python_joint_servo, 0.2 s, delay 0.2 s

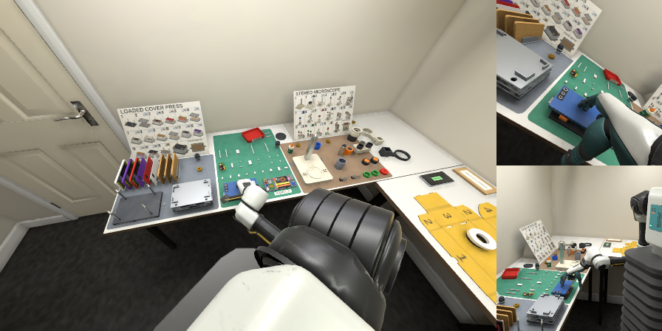R joints -22 13 119 -14 -63 47, 340 -327 833, 11 3 -99, 82 -57 8, 93, tips 15 -7 124, 24 101 126, 6 101 125, -10 40 66, -21 39 60. Torso joints 405. Base. Head -47 49. Camera 47 -60 1505, 45 -48 -76, -73 -69 0
arm.servo_j([-0.378, 0.221, 2.079, -0.238, -1.093, 0.827])
arm.gripper.move(0.093)
arm.move_thumb(0.015, -0.007, 0.124)
arm.move_index(0.024, 0.101, 0.126)
arm.move_middle(0.006, 0.101, 0.125)
arm.move_ring(-0.010, 0.040, 0.066)
arm.move_little(-0.021, 0.039, 0.060)
torso.move(0.405)
base.move(0.000, 0.000, 0.000)
head.move(-0.812, 0.850)

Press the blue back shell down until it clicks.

arm.servo_j([-0.384, 0.212, 2.048, -0.245, -1.060, 0.833])
arm.move_middle(0.006, 0.101, 0.126)
